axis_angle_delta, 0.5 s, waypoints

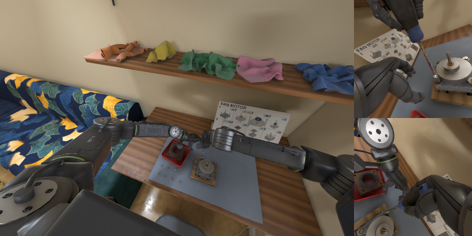R 484 0 245, 1 0 -100, 93 37 1, 21, tips 12 19 104, 20 54 105, 6 53 106, -8 36 47, -18 35 43. L 517 37 127, -8 -32 -94, -58 78 -22, 49, tips 13 -8 104, 20 -70 106, 5 -70 105, -8 -34 55, -18 -33 50. Base. Camera 132 28 753, 66 23 -71, 33 -94 0

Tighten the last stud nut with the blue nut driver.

right position: -0.1 0.0 1.9; rotation: -0.01 0.01 1.00 3.3; gripper: 0.6; thumb: 0.7 2.3 -0.7; index: -0.2 -1.1 -0.4; middle: -0.1 -1.1 -0.5; ring: 0.0 -0.1 0.1; little: 0.0 0.0 0.0
left position: 0.0 0.0 0.0; gripper: 5.0; thumb: 0.0 0.0 0.0; index: 0.0 0.0 0.0; middle: 0.0 0.0 0.0; ring: 0.0 0.0 0.0; little: 0.0 0.0 0.0
base: 0.0 0.0 0.0
